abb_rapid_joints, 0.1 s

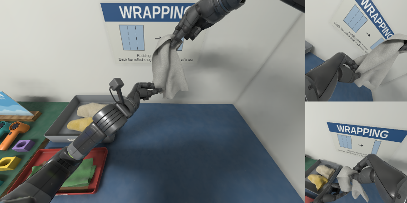R joints 127 43 -88 98 -79 65 -106, 481 -71 1291, 0 57 -82, 100 1 0, 0, tips 17 37 126, 24 51 126, 7 51 126, -10 43 56, -22 42 51. L joints 39 22 -42 135 8 -70 123, 446 -22 1127, 37 -92 -15, -92 -38 5, 0, tips 15 -39 125, 24 -52 126, 6 -55 126, -10 -40 66, -21 -39 59. Torso joints 301. Base. Head 0 42. Camera 93 -1 1396, 72 0 -69, 0 -100 0
T_ROB_R: MoveAbsJ [127.1,42.9,-88.1,98.1,-79.0,65.4,-106.4], vmax, fine, tool0;
T_ROB_R: g_MoveTo 0.0;
T_ROB_R: Set_thumb [16.8,37.4,126.0];
T_ROB_R: Set_index [23.6,50.8,125.9];
T_ROB_R: Set_middle [6.8,50.5,126.0];
T_ROB_R: Set_ring [-10.2,43.3,55.9];
T_ROB_R: Set_little [-21.8,41.8,51.0];
T_ROB_L: MoveAbsJ [39.4,22.4,-42.1,135.5,8.1,-69.6,122.9], vmax, fine, tool0;
T_ROB_L: g_MoveTo 0.0;
T_ROB_L: Set_thumb [15.1,-38.7,125.0];
T_ROB_L: Set_index [24.1,-51.5,125.9];
T_ROB_L: Set_middle [6.0,-54.6,125.7];
T_ROB_L: Set_ring [-9.9,-39.9,66.1];
T_ROB_L: Set_little [-21.5,-39.0,59.2];
Set_torso [300.6];
Set_base [0.0,0.0,0.0];
Set_head [0.1,42.0];

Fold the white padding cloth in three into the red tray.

T_ROB_R: Set_thumb [20.5,82.2,101.9];
T_ROB_R: Set_index [17.8,30.3,116.3];
T_ROB_R: Set_middle [3.6,31.0,113.4];
T_ROB_R: Set_ring [-10.3,43.6,55.6];
T_ROB_R: Set_little [-21.3,41.3,51.7];
T_ROB_L: Set_thumb [15.1,-45.6,124.5];
T_ROB_L: Set_index [23.4,-46.9,124.3];
T_ROB_L: Set_middle [6.0,-49.1,125.2];
T_ROB_L: Set_ring [-9.9,-39.9,66.2];
T_ROB_L: Set_little [-21.3,-39.1,59.3];
